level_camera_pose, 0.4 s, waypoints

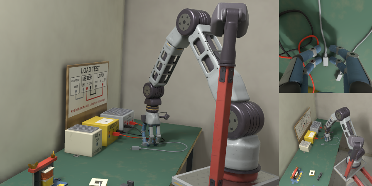R 78 477 1539, 0 100 0, 39 0 -92, 20, tips 18 -18 146, 18 18 146, -18 18 146, -18 -19 146. Base. Camera 492, 1 16 99, 100 -6 0
R519619635500600500539500408020t500500500i500500500m500500500r500500500 B500500500

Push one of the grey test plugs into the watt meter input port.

R519619635500600500539500408013t500504500i500496500m500496500r500505500
